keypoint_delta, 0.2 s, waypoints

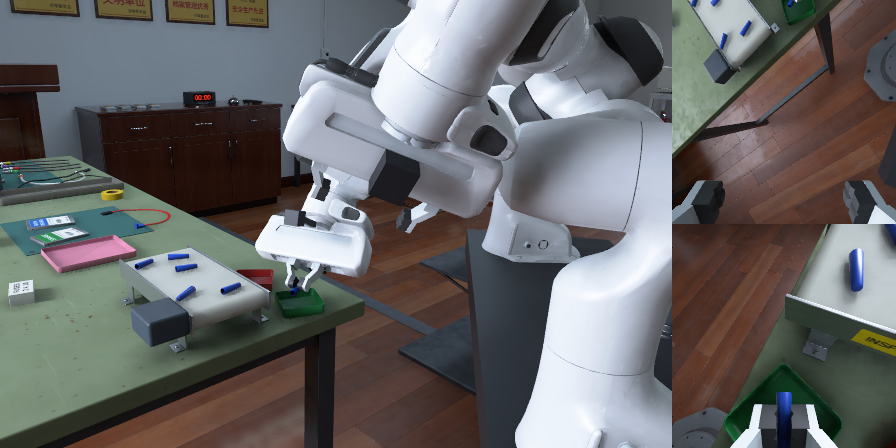R -54 354 806, -32 66 -68, -90 0 43, 9. L 32 139 514, -36 86 36, 93 35 8, 80. Camera 402, 1 30 95, 100 -2 0

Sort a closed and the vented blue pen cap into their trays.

R501515500490500503506500497 L500500500
